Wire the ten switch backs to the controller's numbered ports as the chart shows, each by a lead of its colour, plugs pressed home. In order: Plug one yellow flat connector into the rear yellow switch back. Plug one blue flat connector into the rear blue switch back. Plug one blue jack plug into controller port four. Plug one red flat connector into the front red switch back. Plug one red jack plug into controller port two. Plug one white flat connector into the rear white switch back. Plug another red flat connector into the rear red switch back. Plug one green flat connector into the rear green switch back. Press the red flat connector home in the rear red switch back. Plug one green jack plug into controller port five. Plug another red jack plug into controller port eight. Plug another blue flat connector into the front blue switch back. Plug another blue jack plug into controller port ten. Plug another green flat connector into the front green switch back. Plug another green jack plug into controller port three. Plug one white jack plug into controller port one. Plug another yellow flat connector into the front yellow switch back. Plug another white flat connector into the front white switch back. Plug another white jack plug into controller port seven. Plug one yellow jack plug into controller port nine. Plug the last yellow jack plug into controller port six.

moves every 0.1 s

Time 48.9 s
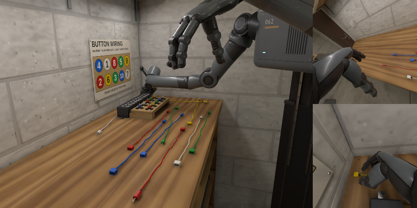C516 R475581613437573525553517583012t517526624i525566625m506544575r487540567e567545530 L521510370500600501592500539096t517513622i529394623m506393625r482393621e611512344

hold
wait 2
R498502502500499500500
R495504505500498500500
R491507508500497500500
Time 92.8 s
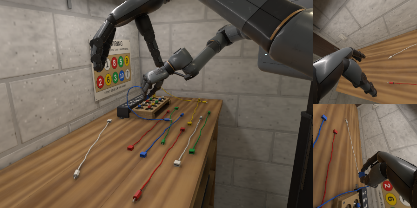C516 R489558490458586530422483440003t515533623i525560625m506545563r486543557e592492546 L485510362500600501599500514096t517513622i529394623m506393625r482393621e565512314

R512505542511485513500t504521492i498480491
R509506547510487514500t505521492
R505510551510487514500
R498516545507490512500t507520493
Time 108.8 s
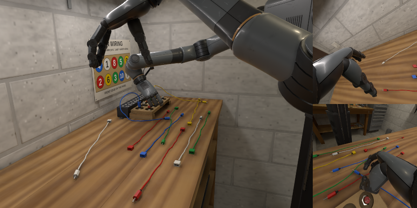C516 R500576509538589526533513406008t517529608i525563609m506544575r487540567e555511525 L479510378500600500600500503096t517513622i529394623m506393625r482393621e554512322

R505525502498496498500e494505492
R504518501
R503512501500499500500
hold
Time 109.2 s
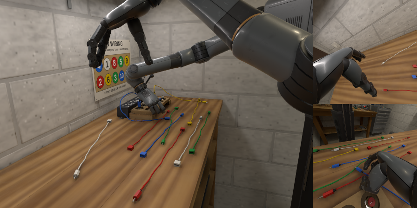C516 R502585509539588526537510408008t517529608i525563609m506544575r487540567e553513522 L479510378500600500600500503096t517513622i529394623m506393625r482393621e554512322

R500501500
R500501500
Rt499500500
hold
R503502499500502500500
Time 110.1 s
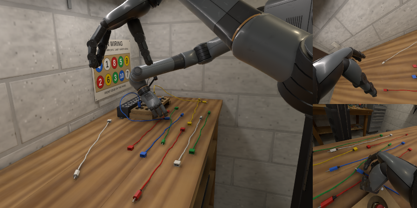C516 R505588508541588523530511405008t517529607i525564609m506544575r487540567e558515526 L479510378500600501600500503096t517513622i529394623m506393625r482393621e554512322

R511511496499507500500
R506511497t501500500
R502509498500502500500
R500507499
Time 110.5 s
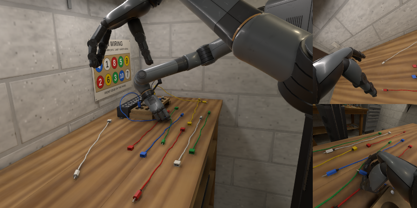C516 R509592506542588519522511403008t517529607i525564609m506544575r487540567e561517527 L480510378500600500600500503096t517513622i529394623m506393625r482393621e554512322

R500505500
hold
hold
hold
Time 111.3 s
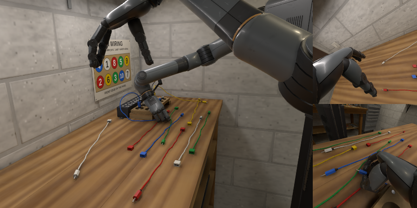C516 R509593506542589519521510403003t517532607i525559609m506544575r487540566e561517527 L480510378500600501600500503096t517513622i529394623m506393625r482393621e554512322

Rt500499500i500498499
Rt501504498i500494496m500500498r500500498
Rt501503499i500496498m500500497
R500503501t500503499r500500498
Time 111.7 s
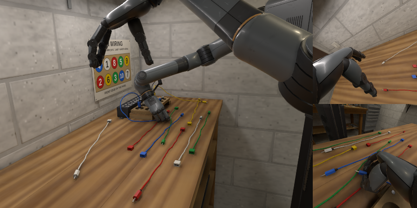C516 R509594506542589519521510403002t518532607i525557608m506544573r487540565e561517527 L480510378500600501600500503096t517513622i529394623m506393625r482393621e554512322

R500504501t500504499i499496499m500500498r500501498
Rt500503499
hold
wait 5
R500501501
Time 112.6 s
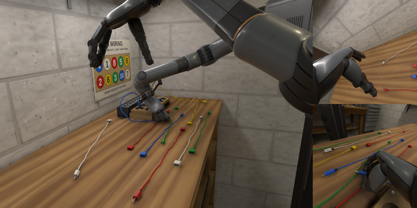C516 R509594505542589519522510403002t517532607i525556608m506544571r487541563e561517527 L480510378500600501600500503096t517513622i529394623m506393625r482393621e554512322

R500496502
R499488503501501500500
R497478504501503501500t501505499i500496498m500500499
R494467507502506503500m500500498r500500498
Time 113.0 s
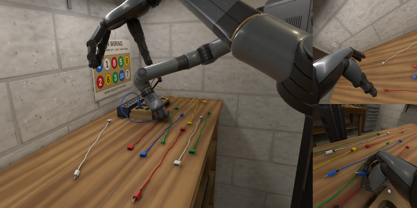C516 R508589507542589519520512403001t517533607i525556608m506544571r487541563e562515529 L479510378500600500600500503096t517513622i529394623m506393625r482393621e554512322

R490459512502510506500t501506498i499495497m500500497r500500497e510476519
R484453518504515509500t501507498m500500497
R480450522505518510500i499494497m500500497r500500497
R479453523505520510500m500500497
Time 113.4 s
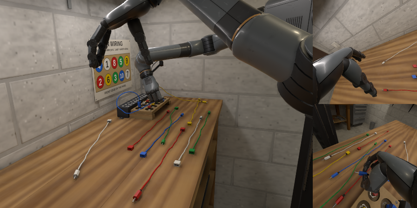C516 R502569514534593516498518402000t517533608i525556609m506544567r487541560e568504537 L479510378500600500600500503096t517513622i529394623m506393625r482393621e554512322

R480460522505522511500t502508497i500492496m500500497r500501497
R481470521504524512500t502507497i500493496m500501498
R482480521502524513500
R484489520502525514500t502508496i499492495m500501499r500501499
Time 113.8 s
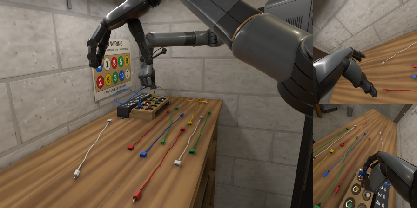C516 R492556523522597512461520410000t517534608i525556609m506545564r487542557e576495543 L479510378500600501600500503096t517513622i529394623m506393625r482393621e554512322

R485495519502526514500t502510495i499490494e524481510
R485498518503526515500t502511495e525478509
R485499517504526515500i499489493
R485500516506526514500t503512494
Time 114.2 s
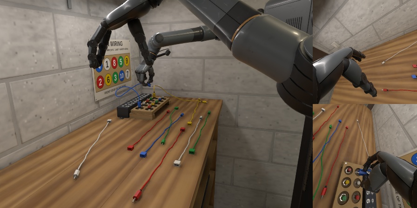C516 R486554530508599511430513430000t516534608i525556609m506545564r486543556e585486547 L480510378500600500600500503096t517513622i529394623m506393625r482393621e553513322

R484499517508527514500i499488492
R484500517509526513500t503513494
R484499516510526512500t503513493i499487491
R484500515511526511500
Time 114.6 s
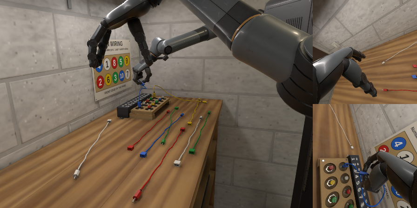C516 R478553539495597523405502468000t516534607i525555609m506545564r486543556e589483547 L480510378500600500600500503096t517513622i529394623m506393625r482393621e553513322

R483501514512526510500
R482503516513525509500
R481506517512522507500
R480514516510517504500
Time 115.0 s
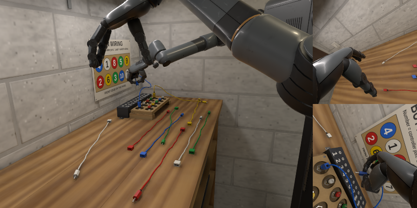C516 R471554545494592539400494499000t516534607i525555609m506545564r486543556e584496546 L480510378500600500600500503096t517513622i529394623m506393625r482393621e553513322

R480521514508512503500
R483527512505506501500
R487530509
R492528506501501500500
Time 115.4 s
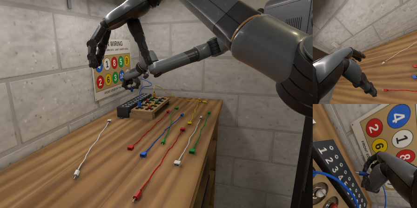C516 R463564551498588548401490513000t516534607i525555609m506545564r486543556e576508540 L479510378500600500600500503096t517513622i529394623m506393625r482393621e553513322

R496523503
R499515501t504512494i499489493
R500509500t503507497i499492496
Rt503506497i499494496
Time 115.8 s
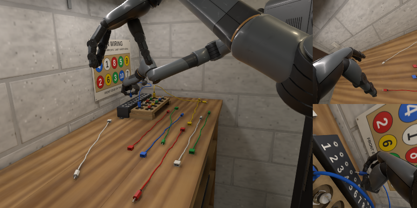C516 R462571552498588548401490513000t516534607i525555609m506545564r486543556e574512538 L479510378500600500600500503096t517513622i529394623m506393625r482393621e553513322

hold
hold
hold
R500500499502500501500
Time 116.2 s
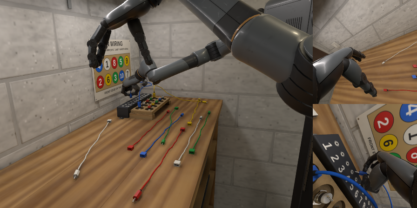C516 R462572552498588548401490513000t517534607i525556609m506545564r486543556e574512538 L479510378500600500600500503096t517513622i529394623m506393625r482393621e553513322

R501501497507501502500
R502502494513502503500
R502501492516502503500i499493496
R502501493515502503500
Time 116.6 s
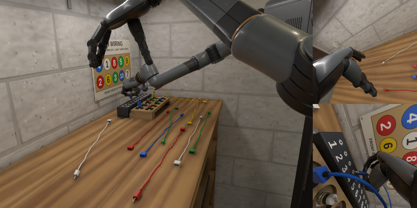C516 R462572550496578562402484513000t517534607i525555609m506545564r486543556e574516536 L479510378500600500600500503096t517513622i529394623m506393625r482393621e553513322

R501502497509501502500
R499503503i499494496
R498503505
R498502504
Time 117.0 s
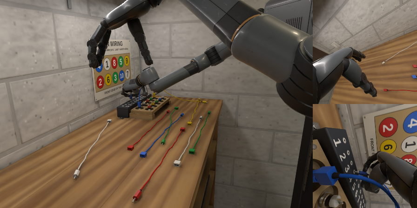C516 R462573551495573568403481512000t517534607i525556609m506545564r486543556e573518535 L479510378500600500600500503096t517513622i529394623m506393625r482393621e553513322

R499502502
R500503500
R501504498
R502504497i499493496
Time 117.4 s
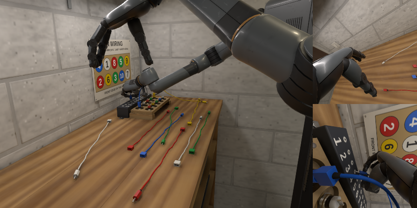C516 R462574551495573568403482512000t517534607i525556609m506545564r486543556e573518534 L480510378500600500600500503096t517513622i529394623m506393625r482393621e553513322

R502502496t502506498
R502501495t503507497i500492495
R501501494
R500501493498500500500t503508497i499491495
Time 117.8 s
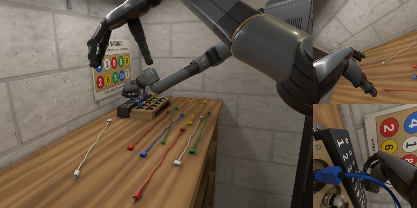C516 R462574550495573568403481513000t516534607i525556609m506545564r486543556e573518534 L480510378500600500600500503096t517513622i529394623m506393625r482393621e553513322

R499501491493499500500t503509496i499490494 L500500499
R499501491488499499500t503511495i499489493
R500501493484500499500t504513494i499488492
R500501494482500499500t504515493i499486492
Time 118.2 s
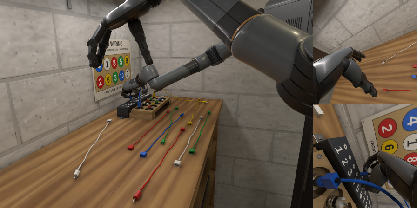C516 R462574547495583556403484515000t514534608i525556609m506545564r486543556e574517535 L480510378500600500600500503096t517513622i529394623m506393625r482393621e553513322

R500501495488499500500
hold
Rt507515492i499485491
hold
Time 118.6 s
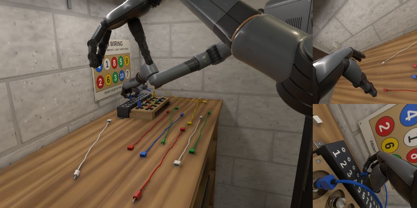C516 R462574546494588547402485516000t513534608i525556610m506545564r486543556e575516536 L480510378500600500600500503096t517513622i529394623m506393625r482393621e553513322

R501501496
hold
hold
R501502499504500502500
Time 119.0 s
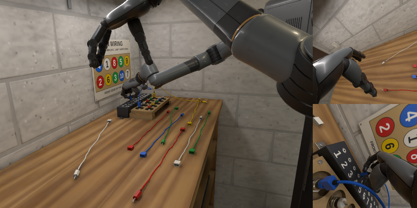C516 R462574546494588547402485516000t514535608i525556610m506545563r486543556e575516536 L480510378500600500600500503096t517513622i529394623m506393625r482393621e554513322

R502503502509500505500 L500500500
R503505502509501505500
R502507502507501504500
R501508502504500502500
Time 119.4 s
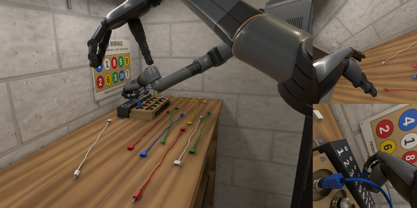C516 R462575546489582556404478514000t514534608i525556610m506545564r486543556e576519535 L480510378500600501600500503096t517513622i529394623m506393625r482393621e554513322

R500508502
hold
hold
hold
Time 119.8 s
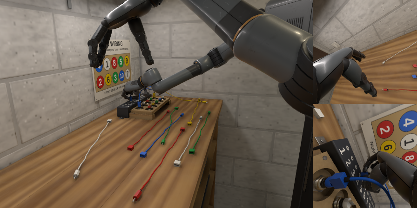C516 R462575546488581558404476514000t514534608i525556610m506545564r486543556e576520535 L480510378500600501600500503096t517513622i529394623m506393625r482393621e554513322

hold
R501508502501500501500
R501510502501500502500
R501512503500500503500
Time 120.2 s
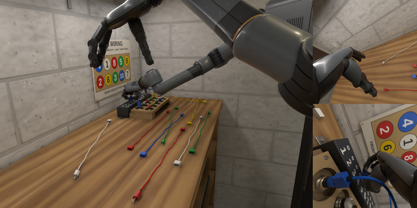C516 R462576546486580559405473513000t514534607i525556610m506545564r486543556e577521535 L480510378500600501600500503096t517513622i529394623m506393625r482393621e553513322

R501512504500500503500
R500513504501501503500
R499512503501501502500
R500512503500500502500
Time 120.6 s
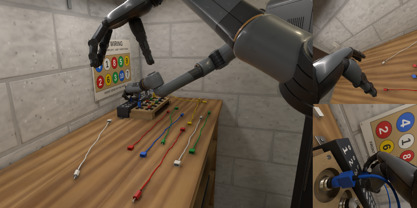C516 R462577546482578560406468513000t513534607i525556610m506545564r486543556e578522534 L480510378500600501600500503096t517513622i529394623m506393625r482393621e553513322

R500512503
hold
hold
R500509503499500498500
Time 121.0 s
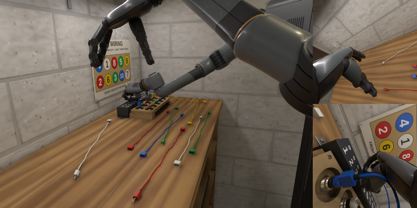C516 R462577546481578560406467513000t513535607i525556610m506545564r486543556e578523534 L480510378500600501600500503096t517513622i529394623m506393625r482393621e553513322

R499505503499500496500 L497501502
R499502503499500495500
R499499503499501496500e496492501
R500499503500501497500
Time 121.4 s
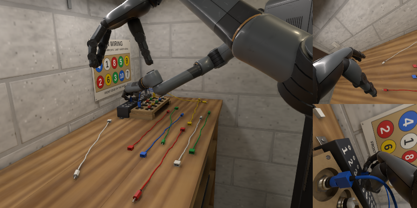C516 R462577546486580558405473514000t514534607i525555611m506545563r486543556e577521535 L479510378500600501600500503096t517513622i529394623m506393625r482393621e554512322

hold
hold
hold
Rt505514494i499486491m500500501r500500501
Rt504506497i500495495m500499505r500498504 L500500501
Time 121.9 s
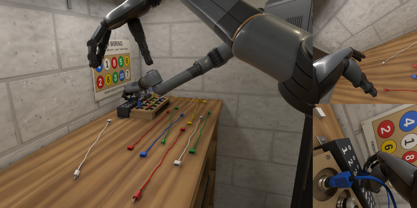C516 R462577546486580559404474513000t514534608i525556611m506545564r486543557e577520534 L480510378500600501600500503096t517513622i529394623m506393625r482393621e554512322

Rt503498500i500505498m500501507r500500506
Rt503494501i501508498m500499509r500498508
Rt502494501i501508499m500500509r500498508
Rt501496500m500500508r500499504
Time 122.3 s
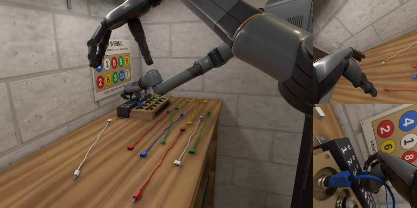C516 R463577546486580559404474514008t517529608i525563608m506543573r487540567e577520535 L480510378500600501600500503096t517513622i529394623m506393625r482393621e554512322

Ri500501501m500501506r500500501
Rm500501505
hold
Rm500502503
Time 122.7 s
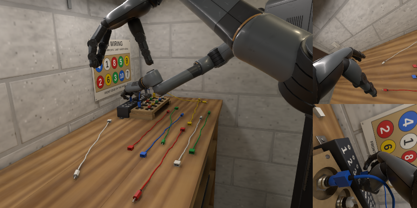C516 R463576546486580559405473514008t518528608i525564609m506543576r487540567e577520535 L480510378500600501600500503096t517513622i529394623m506393625r482393621e554512322

R499500502
R499499501
R500496499m500502502
R500491497
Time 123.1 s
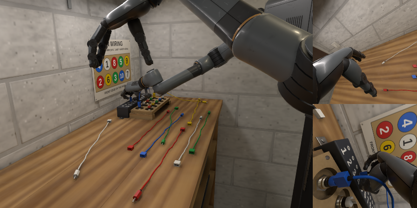C516 R463575545486580559405474514009t518528608i525564609m506544577r487540567e577520535 L479510378500600500600500503096t517513622i529394623m506393625r482393621e554512322

R501486494m500501501
R502481492m500501500
R502476491m500499498
R502472490m500499497
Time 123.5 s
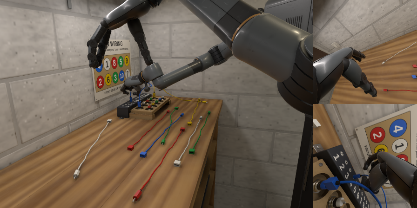C516 R463567542486580559405474514009t518528608i525564609m506545577r487540567e578517537 L479510378500600500600500503096t517513622i529394623m506393625r482393621e554512322

R502470491
R502471493
R501478495
R501485497e499491504
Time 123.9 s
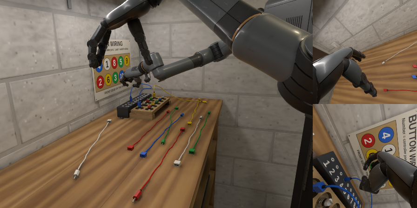C516 R464556539486580559405474514009t518528608i525564609m506544575r487540567e578513539 L479510378500600500600500503096t517513622i529394623m506393625r482393621e554512322

R501492498
R500496499
hold
hold
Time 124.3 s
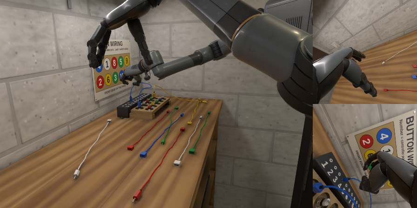C516 R464554539487580559405474514009t518528608i525564609m506544575r487540567e578511539 L479510378500600500600500503096t517513622i529394623m506393625r482393621e554512322

hold
Rt500500501i500501502
Rt499494508i500510510
Rt499479515i502525516
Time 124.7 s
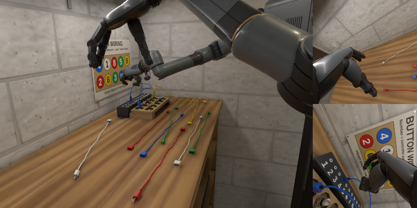C516 R464554539487580559405474514012t517527610i526567614m506544575r487540567e578511539 L479510378500600500600500503096t517513622i529394623m506393625r482393621e554512322

Rt500468514i503533512
Rt501469506i503528503
Rt500480499i501513498
Rt500490498i501506498
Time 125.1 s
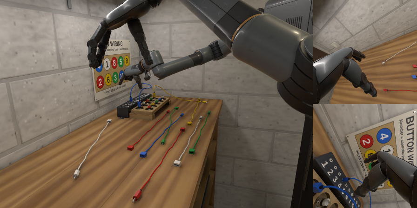C516 R464554539487580559405474514066t517490623i529602625m506544575r487540567e578511539 L479510378500600500600500503096t517513622i529394623m506393625r482393621e554512322

Rt500495499
hold
Rt500507501i500496501
R501496498t500511502i499488502
R501490496499500500500t500512501i499484501
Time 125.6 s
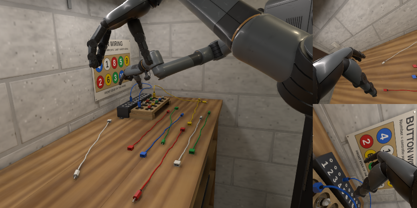C516 R464554538487580559404474514065t517492623i529602624m506544575r487540567e578511539 L479510378500600500600500503096t517513622i529394623m506393625r482393621e554512322

R502482489496501500500t500513500i499488500
R503476480493501499500t500511500i499490500
R505476469488502499500t500512500i499489500
R506479460482504498500t500514500i499489500
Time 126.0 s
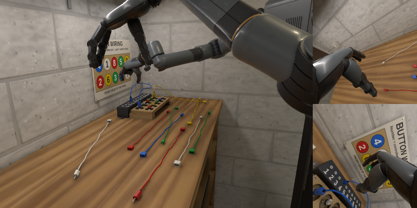C516 R466545530488586550405476518038t517509624i527583625m506544575r487540567e577509540 L479510378500600500600500503096t517513622i529394623m506393625r482393621e554512322

R508488452477505498500t500512500i499489500e490506493
R508496447474505499500t500509500i499488500e492512491
R509505446473505499500t500507500i500494500e494518489
R509512446472505500500t500507500i500494500e498523488
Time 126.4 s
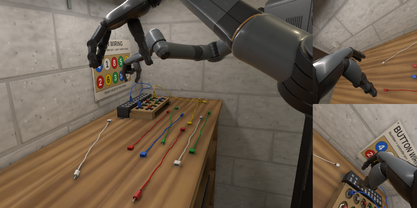C516 R469543506492598516406487532019t517522624i526569625m506544575r487540567e574515536 L479510378500600500600500503096t517513622i529394623m506393625r482393621e554512322

R509518448473506501500t500502499i499493498e502527486
R509523449474505502500t500499500i500498500e506529484
R509528449475505502500t500501500i500498500e511531483
R509530450475505503500t500510498i499492498m500500498r500500498
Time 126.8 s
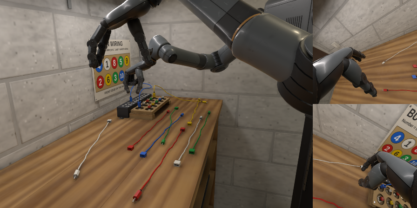C516 R473552482490597477409501542014t517524623i525566625m506544575r487540567e576527529 L479510378500600500600500503096t517513622i529394623m506393625r482393621e554512322

R509531451476505503500t500503500i500501500m500499500r500499500
R509531451478504504500m500500501r500500501
R508532452480504504500m500500501r500500501
R508533453482503504500
